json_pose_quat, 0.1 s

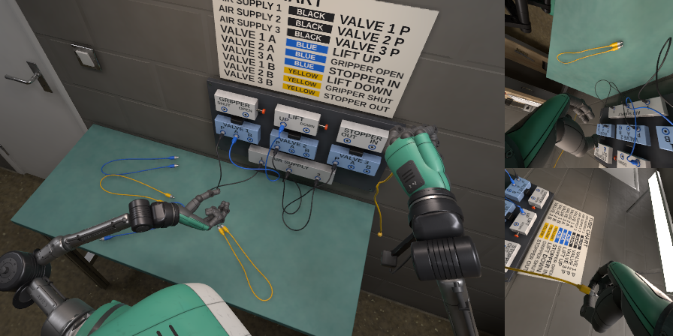R 507 -273 661, 92 -34 -20, 39 87 30, 1, tips 18 35 106, 19 56 107, 7 45 63, -10 43 56, -22 42 51. L 499 123 269, 89 -46 3, 25 53 81, 29, tips 15 -25 124, 24 -69 125, 6 -68 125, -10 -40 66, -22 -39 60. Base. Camera 50 -138 1104, 56 20 -80, 34 -94 -1
{"right": {"position": [0.507, -0.273, 0.661], "rotation": [0.632, 0.253, 0.732, -0.016], "gripper": 0.001, "thumb": [0.018, 0.035, 0.106], "index": [0.019, 0.056, 0.107], "middle": [0.007, 0.045, 0.063], "ring": [-0.010, 0.043, 0.056], "little": [-0.022, 0.042, 0.051]}, "left": {"position": [0.499, 0.123, 0.269], "rotation": [0.697, 0.455, 0.529, 0.167], "gripper": 0.029, "thumb": [0.015, -0.025, 0.124], "index": [0.024, -0.069, 0.125], "middle": [0.006, -0.068, 0.125], "ring": [-0.010, -0.040, 0.066], "little": [-0.022, -0.039, 0.060]}, "base": [0.000, 0.000, 0.000]}

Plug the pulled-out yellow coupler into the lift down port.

{"right": {"position": [0.507, -0.275, 0.672], "rotation": [0.643, 0.241, 0.727, -0.016], "gripper": 0.000, "thumb": [0.019, 0.043, 0.102], "index": [0.020, 0.049, 0.102], "ring": [-0.011, 0.043, 0.056], "little": [-0.021, 0.041, 0.051]}, "left": {"middle": [0.006, -0.069, 0.125], "ring": [-0.010, -0.040, 0.067], "little": [-0.021, -0.039, 0.060]}}
